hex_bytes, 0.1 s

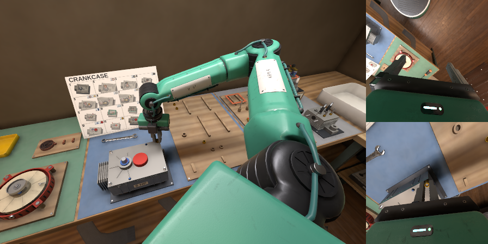R -106 497 440, 0 100 0, 100 0 -5, 12. L -517 170 -49, 0 100 0, -66 0 -75, 110. Base. Head -49 42. Camera 598, 0 67 74, 100 0 0

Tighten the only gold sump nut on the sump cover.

8008008008027FEA93FFE800804801800800800000800800800800800
